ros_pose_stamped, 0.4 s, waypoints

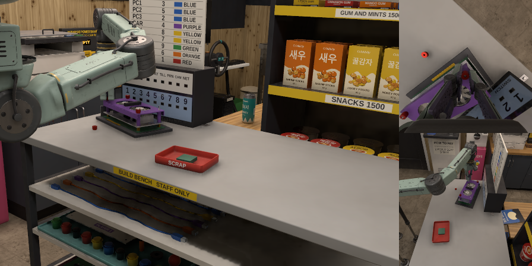R 710 350 93, 0 0 -100, 70 72 0, 13. Base. Camera -123 -876 400, 69 66 -29, 70 -72 4
pose: {position: {x: 0.7103, y: 0.3504, z: 0.0927}, orientation: {x: -0.376, y: -0.926, z: -0.001, w: 0.000}}
gripper: {position: 0.0127}
base: {forward: 0.0000, left: 0.0000, turn_left: 0.000}

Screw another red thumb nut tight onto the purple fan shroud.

pose: {position: {x: 0.7105, y: 0.3491, z: 0.0916}, orientation: {x: -0.771, y: -0.637, z: -0.001, w: 0.000}}
gripper: {position: 0.0081}
base: {forward: -0.0005, left: -0.0005, turn_left: 0.000}
